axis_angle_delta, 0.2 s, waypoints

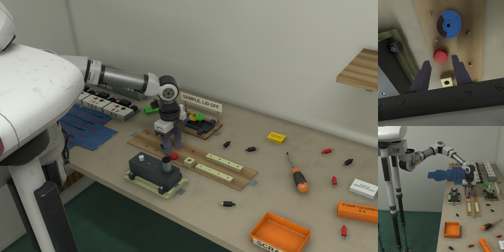R 741 -18 47, -1 -1 -100, 99 -14 -1, 40. Camera -229 -677 892, 72 44 -55, 49 -87 -6

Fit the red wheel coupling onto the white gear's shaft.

position: 0.0 0.0 -0.1; rotation: 0.43 -0.37 0.82 0.1
